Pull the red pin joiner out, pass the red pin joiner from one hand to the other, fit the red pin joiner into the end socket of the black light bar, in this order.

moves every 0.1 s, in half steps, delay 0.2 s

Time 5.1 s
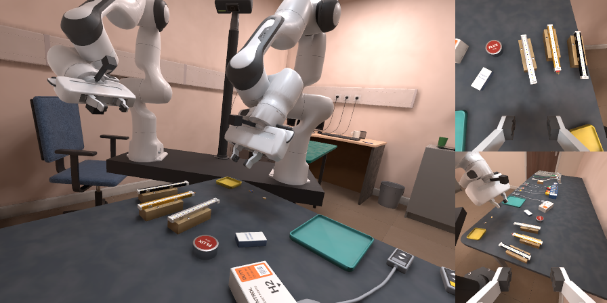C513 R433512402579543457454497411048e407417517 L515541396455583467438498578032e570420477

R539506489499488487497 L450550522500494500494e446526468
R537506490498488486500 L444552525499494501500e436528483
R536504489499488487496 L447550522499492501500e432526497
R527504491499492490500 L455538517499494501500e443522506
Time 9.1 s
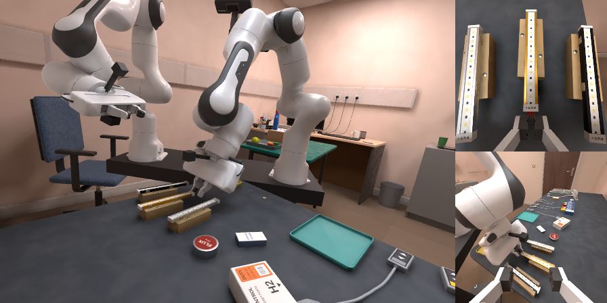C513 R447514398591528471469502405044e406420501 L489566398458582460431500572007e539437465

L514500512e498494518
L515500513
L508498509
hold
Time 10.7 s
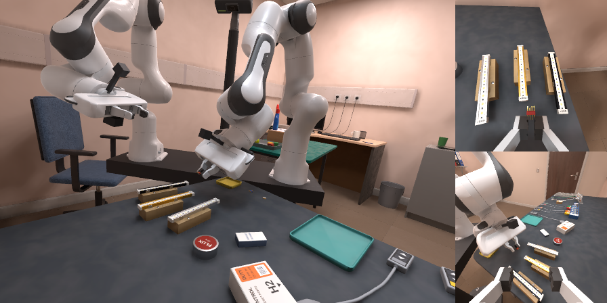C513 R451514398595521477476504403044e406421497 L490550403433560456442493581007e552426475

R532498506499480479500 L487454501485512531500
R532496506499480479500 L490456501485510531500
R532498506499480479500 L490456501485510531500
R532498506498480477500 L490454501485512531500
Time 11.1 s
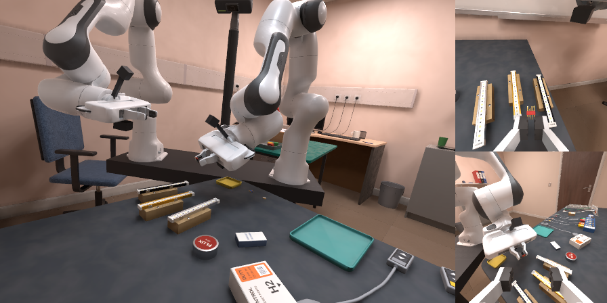C513 R457513399599508490489506401044e406424491 L488542403419541457450491586007e558423476

R532498506498482477500 L490456501485512531500
R532498506499482479500 L490456501485512531500
R532496506499480479500 L489456502483510529500
R531498504498480477500 L489456500482508530500
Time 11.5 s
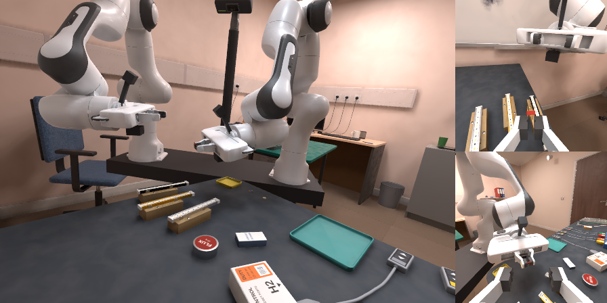C513 R466513401599490506507505400044e405431479 L485531404408513462461492592007e562422475

R530498505498480477500 L490456501483510532500
R532498506499482479500 L493458501485510531500
R537494507499486484500 L493460501486508529500
R539492510500490489500 L491464502486508526500
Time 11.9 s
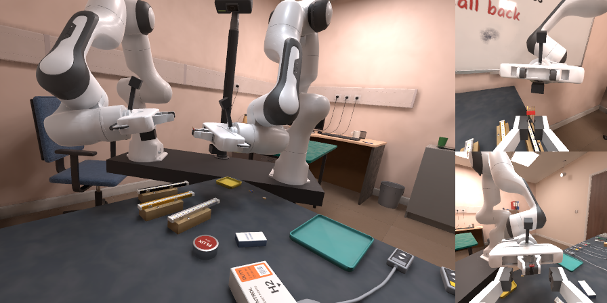C513 R471512402595477520520502402044e405436472 L483522404406491467468495595007e561423474

R535490508 L494472503489506521500
R531492507 L497482500492504515500
R524490508
R518496505500500500500 L499500499
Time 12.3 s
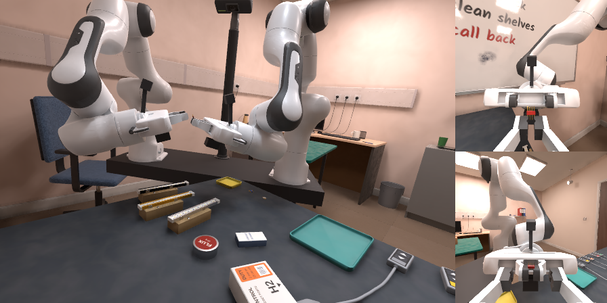C513 R479510403592470525526500404044e407440468 L482514404408472474473499596007e558424471

R507498502
R503498500
hold
R500500500
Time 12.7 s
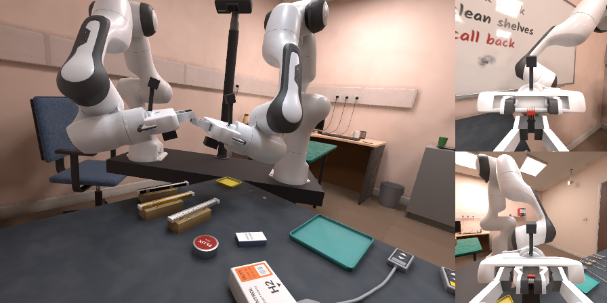C513 R483509404592470525526500404044e409439469 L482514404408470474473499596007e557425470

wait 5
R501498501
R503498500
R503498500
hold
R500500500500500500460
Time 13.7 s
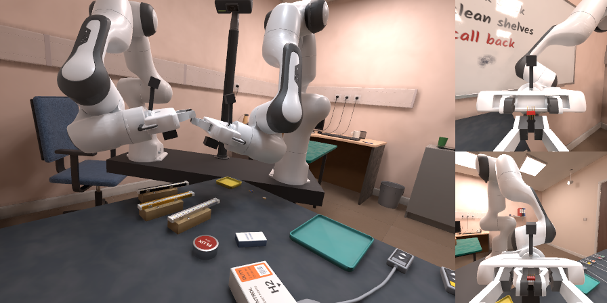C513 R483509405592470525526500404044e409439469 L482514404408470474473499596007e557425470

R500500500500500500460
R500500500500500500460
hold
R500500500500500500466
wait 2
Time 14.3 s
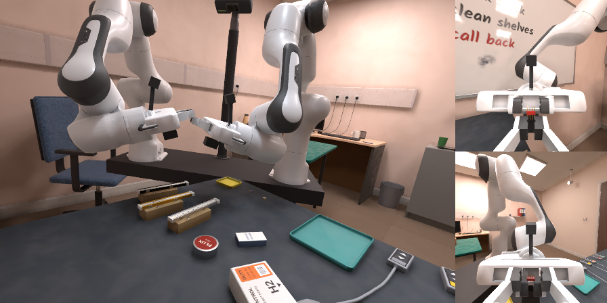C513 R483509405592470525526500404010e409439469 L482514404408470474473499596007e557425470

hold
hold
hold
hold
hold
L500500500500500500517
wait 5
R493502498 L508502503
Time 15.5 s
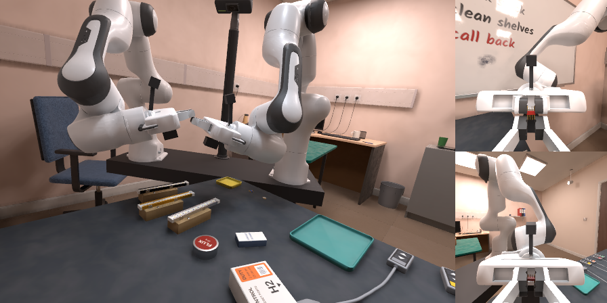C513 R483509405592470525526500404009e409439469 L482514404408470474473499596019e557425470

R483508497499500501500 L522508507
R482516498495500510500 L539512510500500497500
R493524504491500519500 L555516512500500494500
R507528510485500528500 L556512508503498486503
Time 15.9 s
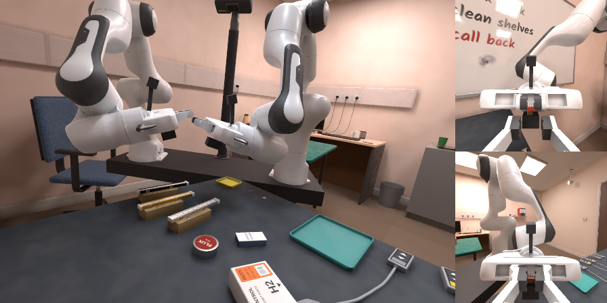C513 R481510404592471525526500404009e408439469 L485515405408471474473499596024e559425470

R511532512483502532500 L545506499509494475500
R511534515482502533500 L536498494511492468506
R509534513482500536500 L533498494511492465500
R509534513482500536500 L531498493511492465500
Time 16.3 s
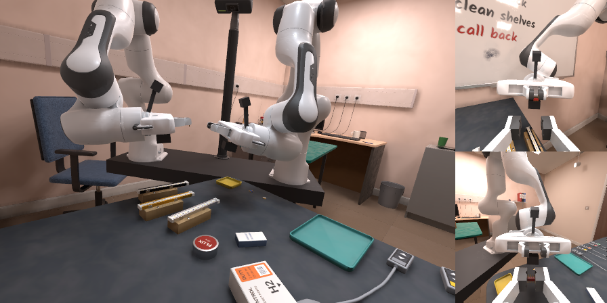C513 R481517406596493526526494404009e411434474 L496517406406484470470499595025e572420475

R509532513483500535500 L533496494511492465500
R508534514483498535500 L533496494513492464504
R508534512483498535500 L533498491513492464500
R508532512483498535500 L531498493513492464500
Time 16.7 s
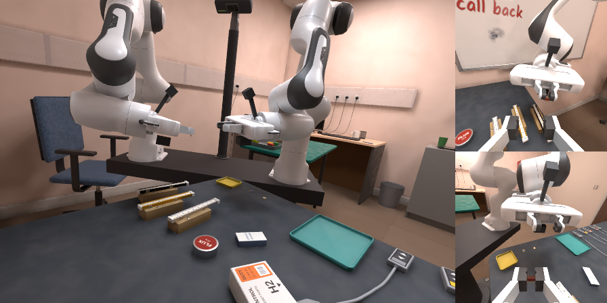C513 R483523409595518526528489405009e413431479 L502517405407507465465499594030e585417483

R509534513483498535500 L531498493513492464500e536502521
R508534514482496536500 L531496493511490465500
R509534513483496535500 L531498493511490465500
R508532512483496535500 L531498496511492465503
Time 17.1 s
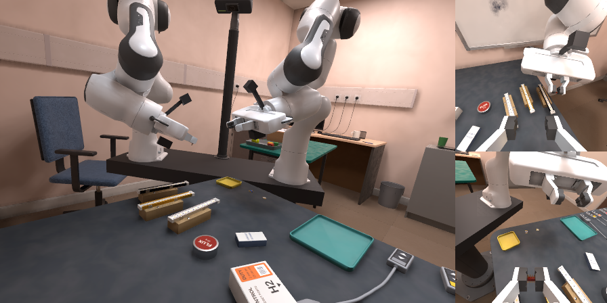C513 R485532412585548523534484407009e417427486 L511516404416538462458500591034e597418491

R507534513484496536500 L530496494511494468500
R508532514484494536500 L526498495508494473500
R508534514484494536500 L516498496506494480500
R507536513486494535500 L509500498505496487500
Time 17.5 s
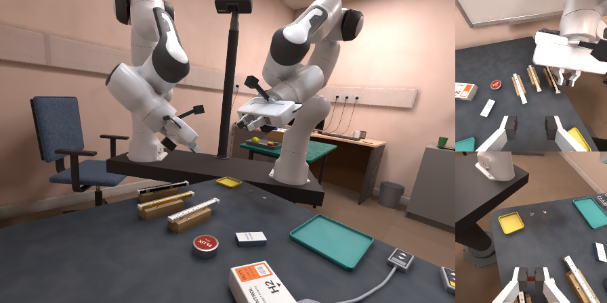C513 R486538414571568519540483410009e420426489 L517516403428558461454503589036e599418492

R508534512486494535500 L501500499
R508534512486494535500
R507534513486492535500
R505534514486492535500
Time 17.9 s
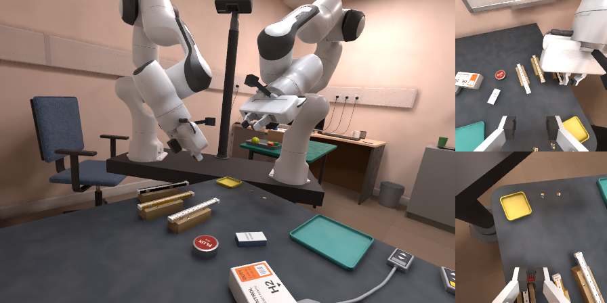C513 R488546417547587513550485415009e426427491 L520515402436566461452504588037e600418492

R505534514487492536500
R505534514487492536500
R505534512489492535500
R502536509490494531500
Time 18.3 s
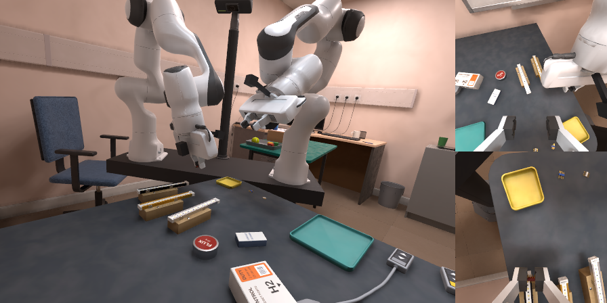C513 R489552419525597507557491419009e430428491 L520515402436566461452505588037e600418492

R494544503492496524500
R487542495494498514500
R483532491
R483518488
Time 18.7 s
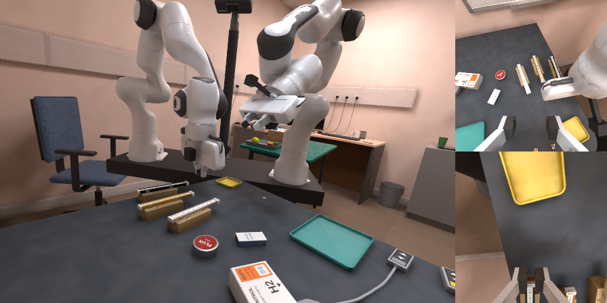C513 R489560421503600500562498422009e437431490 L520515402436566461452504588037e600418491

R483508488
R489502491
R494500497501500501500
hold
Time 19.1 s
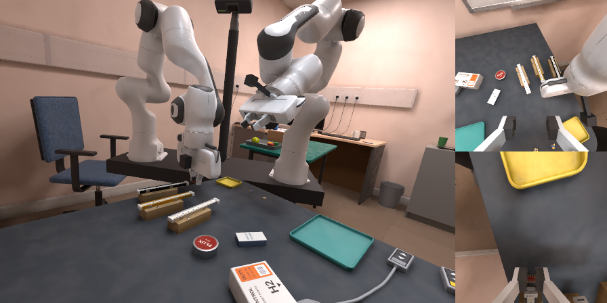C513 R486565418501600499563499422009e439433487 L520515402436566461452504588037e600418492

R500498500
hold
hold
hold
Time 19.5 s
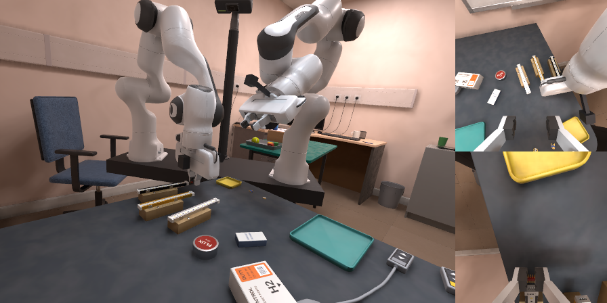C513 R485565418500600499563500422009e439433487 L520515402435566461452504588037e600418492

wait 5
R499500499
R496500496
R495500494
R493500495
R494500497
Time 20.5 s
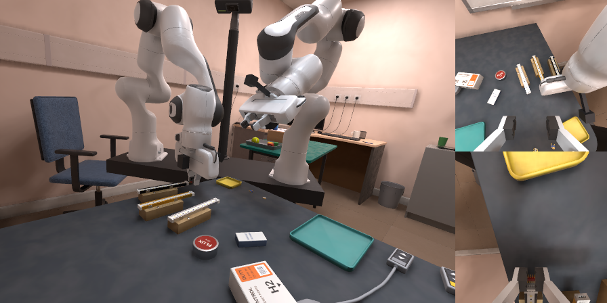C513 R484565417500600499563500422009e438433487 L520515402436566461452504588037e600418492

R496500496
R496500496
R493502495
R493502495
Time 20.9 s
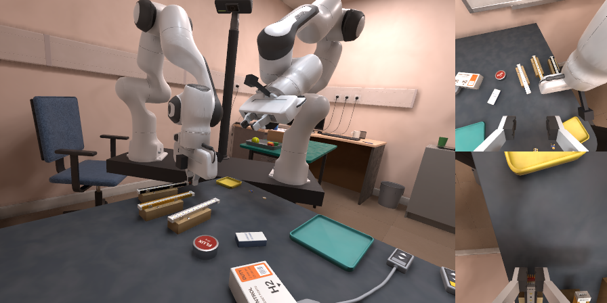C513 R483565417500600499563500422009e438433487 L520515402435566461452504588037e600418492

hold
hold
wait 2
R493502495
R492502494
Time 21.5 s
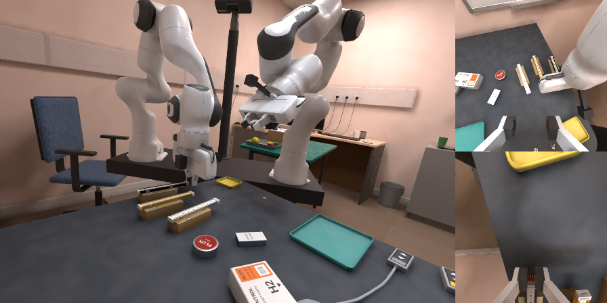C513 R483565416500600499563499422009e438433486 L520515402435566461452504588037e600418492

R492502494
R490502493
hold
hold
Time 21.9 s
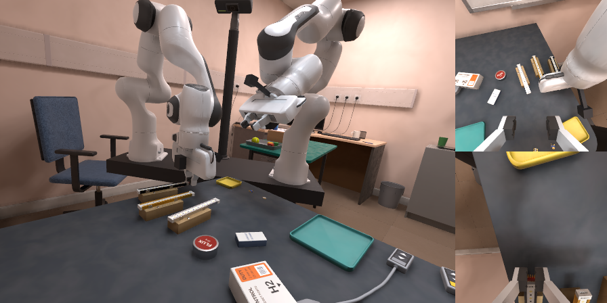C513 R482565416500600499563499422009e438433486 L520515402435566461452504588037e600418492

R493502495
hold
hold
R497502497
R500502500
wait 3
R500502500500500500515
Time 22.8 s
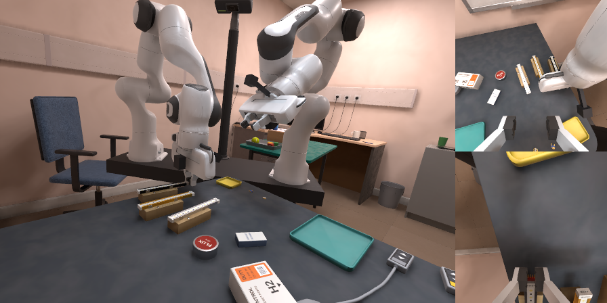C513 R482565416500600499563499422009e438433486 L520515402436566461452504588037e600418492

hold
hold
hold
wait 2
R506494503
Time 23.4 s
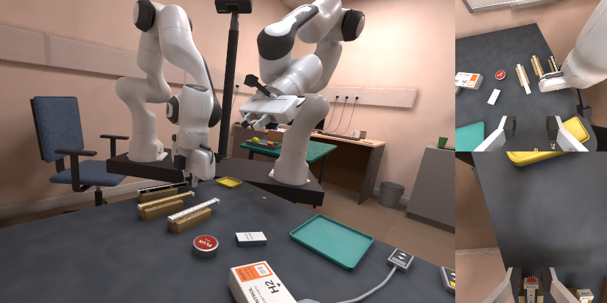C513 R482565416500600499563500422024e438434486 L520515402436566461452504588037e600418492

R514484512
R523466519500500500505
R529448522
R533434524500500500510
R532430525
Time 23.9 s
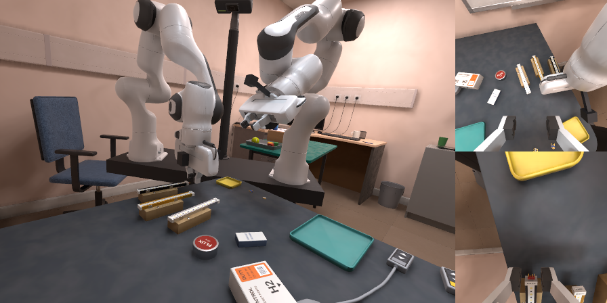C513 R486560419500600499563499422024e436430491 L520515402435566461452504588037e600418492

R526438522
R519454515
R512474510
hold
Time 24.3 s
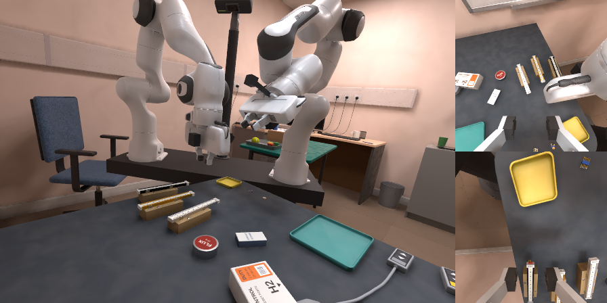C513 R491547423500600499563499422034e433426497 L520515402435566461452504588037e600418491

R500500500500500500503
hold
R500500500
hold
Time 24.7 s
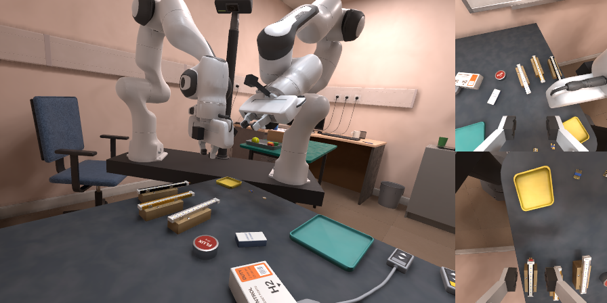C513 R493544424500600499563499422034e432425499 L520516402435566461452504588037e600418492

hold
hold
hold
hold
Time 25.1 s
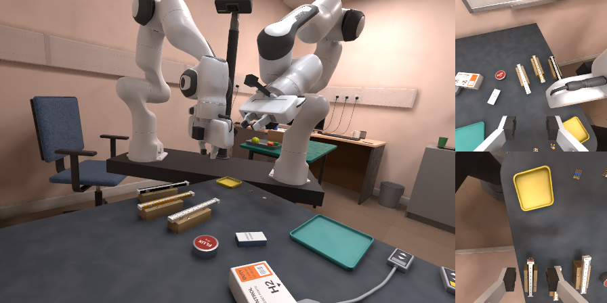C513 R493544424500600499563499422037e431425499 L520515402435566461452504588037e600418492

hold
hold
hold
hold
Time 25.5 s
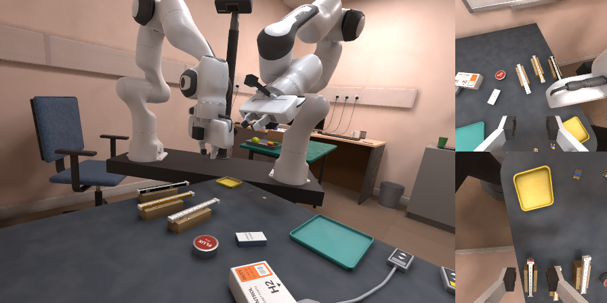C513 R493544424500600499563499422037e431425499 L520515402435566461452504588037e600418492

hold
hold
hold
hold
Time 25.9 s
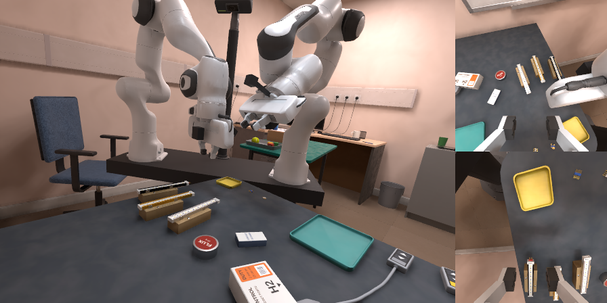C513 R493544424500600499563499422037e431425499 L520515402435566461452504588037e600418492

done
